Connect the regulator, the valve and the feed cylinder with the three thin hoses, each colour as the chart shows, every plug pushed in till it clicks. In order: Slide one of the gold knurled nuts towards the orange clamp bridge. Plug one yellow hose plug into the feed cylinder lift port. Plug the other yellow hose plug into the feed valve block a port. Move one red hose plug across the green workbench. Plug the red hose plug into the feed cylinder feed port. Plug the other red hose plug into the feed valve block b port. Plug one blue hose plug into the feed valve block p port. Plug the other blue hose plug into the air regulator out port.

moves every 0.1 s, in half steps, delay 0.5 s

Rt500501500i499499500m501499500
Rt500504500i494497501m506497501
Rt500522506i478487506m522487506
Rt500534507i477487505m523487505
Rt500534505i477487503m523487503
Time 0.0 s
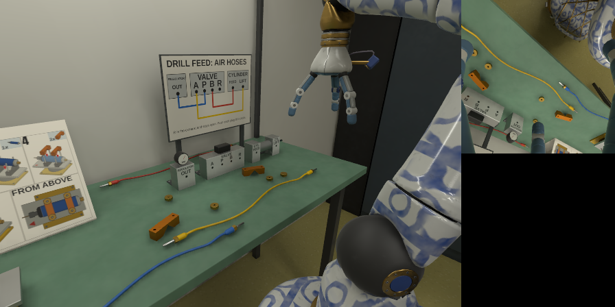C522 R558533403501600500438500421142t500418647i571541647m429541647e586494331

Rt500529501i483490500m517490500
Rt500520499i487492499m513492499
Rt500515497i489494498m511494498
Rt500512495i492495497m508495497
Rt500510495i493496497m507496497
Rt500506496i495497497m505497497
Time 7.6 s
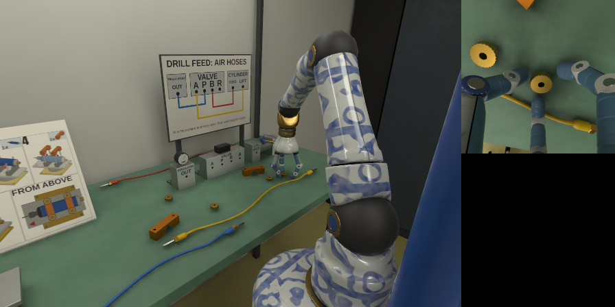C522 R548603460500600500587500549041t500479647i528516647m473516647e551500389

Ri489495496m511495496
Rt500502499i489495495m512495495
Rm511496495
Rt500505498
Rt500507497i488497495
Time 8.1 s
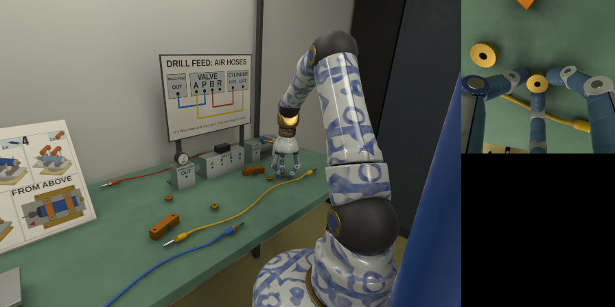C522 R548603460500600500587500549022t500479647i516509646m484508645e551500389

Rt500508497
R498498500
R489484506
R478472512
R463480521
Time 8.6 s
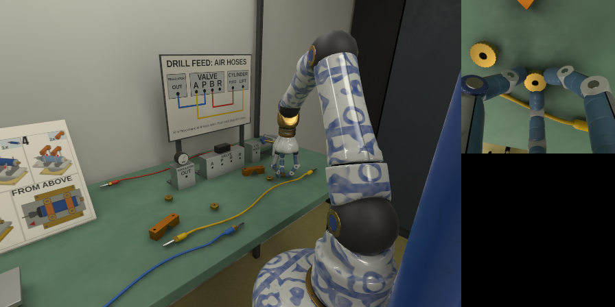C522 R548603460500600500587500549021t500477647i516507646m486506646e551500389

R457500524
R471516517
R487522506
R498514500
hold
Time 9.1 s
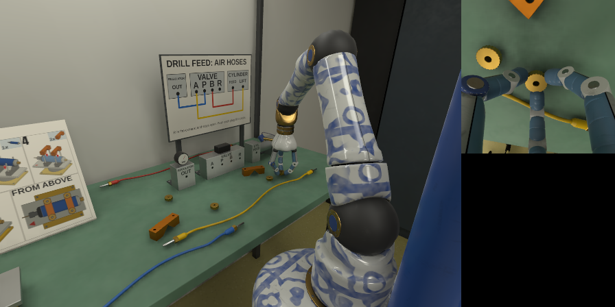C522 R546600462500600500587500549021t500479646i515508646m485507646e550500389

R500500500
hold
Rt500495500i506503500m493504500
Rt500492500i506504499m494504499
Rt500489500m494504499
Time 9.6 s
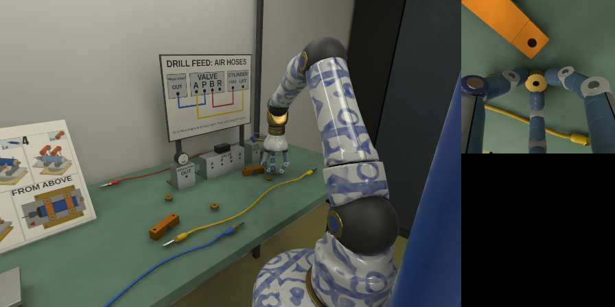C522 R540603465500600500587500549021t500479646i515508646m485507646e547503393

Rt500496500i507504500m493505500
Rt500502500i506504501m494504501
Rt500505500i504502501m496503501
Rt500504500m499501501
Ri500500501
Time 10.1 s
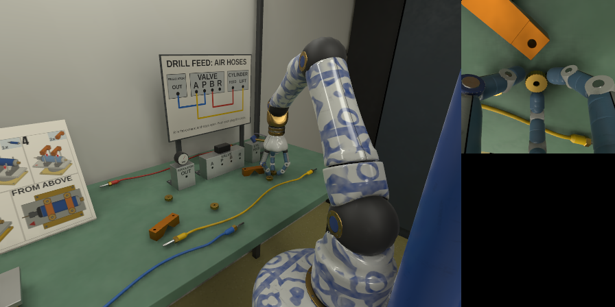C522 R540603465500600500587500549031t500473646i519510645m481510645e547503393

hold
Rt500501500
hold
hold
R502466500
R508434501
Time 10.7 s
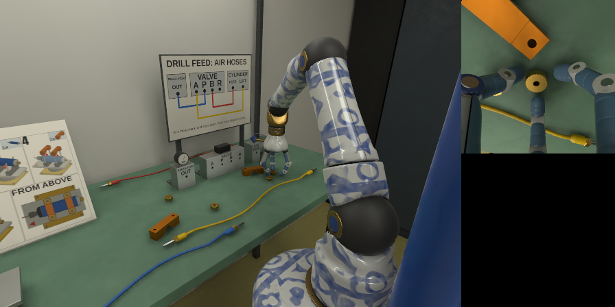C522 R540603465500600500587500549039t500475646i525514647m475514646e547503393

R534432498505496491500
R562452495509492482500
R576476493514490475500
R580494492517490471500
R580504494521490468500
R582506492521490470500
R576506493516492475500
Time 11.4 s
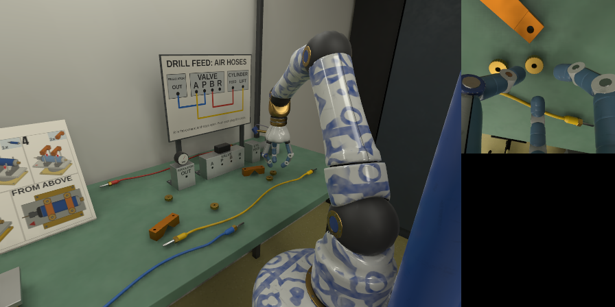C522 R545592465504600503586495550038t500476646i525514647m475514646e549499386

R564506495511494482500
R538504497
hold
hold
hold
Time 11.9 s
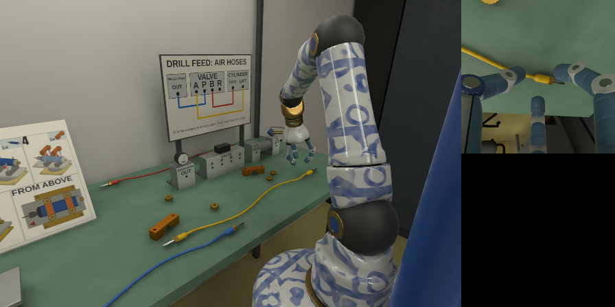C522 R567590463527594520577466554038t500476646i525514647m475514646e549494378

Rt500518499i497498500m503498501
Rt500527489
Rt500532479m503499500
Rt500530473
Rt500523476i499500500
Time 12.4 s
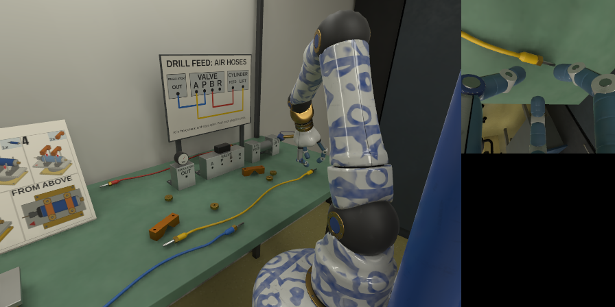C522 R574591463532592524574460555038t500476646i525514647m475514646e549493377

Rt500518480
Rt500510484
Rt500505489
hold
hold
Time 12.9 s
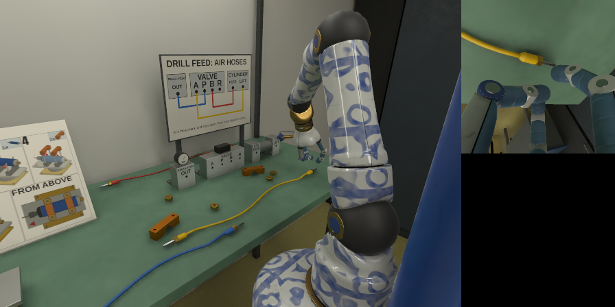C522 R574591463532592524574460555024t500510628i522512647m478512647e549493377

Rt500500499
hold
R500504500
R496522499502496500500
R493542497502492500500
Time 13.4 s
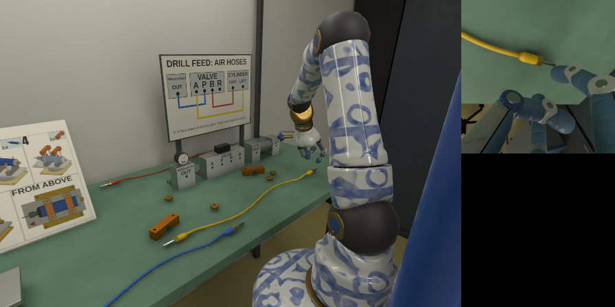C522 R574591463532592524574460555036t500529603i521512647m479512646e549493377

R493548497
R498542498500496500500
R500534498
R500524498
R500512500
R500504500
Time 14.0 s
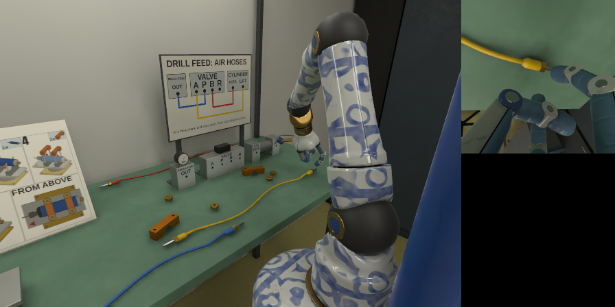C522 R573596462532591525572459556036t500529602i521512647m479513646e549494378

hold
hold
Ri491495500m509495500
Ri482490492m517490492
Ri481489490m519489490
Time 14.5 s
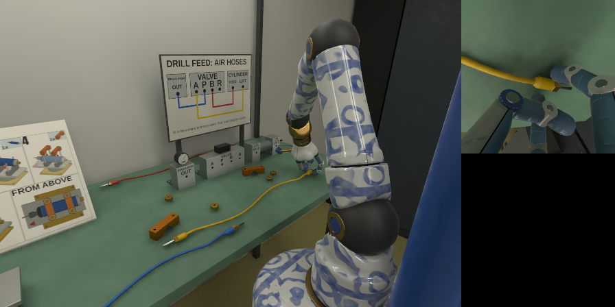C522 R572604462531591526571459558036t500529602i521512647m479513646e547496382

Ri481489488m518489488
Ri481492487m519492487
Ri480495487m520495487
Ri480497487
Ri480498488m520498488
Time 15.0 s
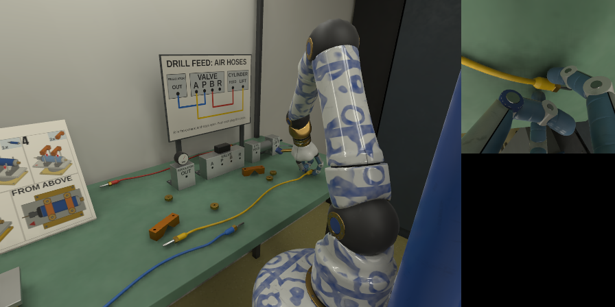C522 R572604462531591526571459558025t500529602i514508646m486509646e547496382

Rt500500499
hold
hold
hold
R509466506502486500500
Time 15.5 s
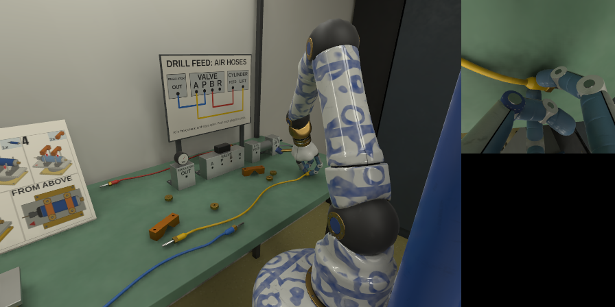C522 R572604462531591526571459558018t500529603i511500642m488501642e547496382

R523436514502470500500
R536434522500456500500
R542452531500446500500
R545466535500440500500
R542474533502440500500
R538482534502438500500
R531486537500438500500e569514512
